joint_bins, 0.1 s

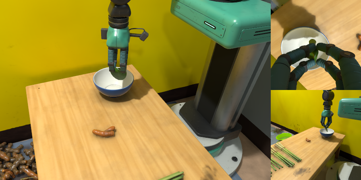R joints 12 51 141 -3 -12 -72, 354 -62 130, 0 1 -100, 47 89 1, 0, tips 18 -7 146, 18 9 146, -18 8 146, -18 -8 146. Torso joints 518. Camera 566 527 523, -34 -71 -61, -92 39 5

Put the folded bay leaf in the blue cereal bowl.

134 128 125 130 131 112 0 128 128 128 128 128 128 128 128 128 128 128 128 128
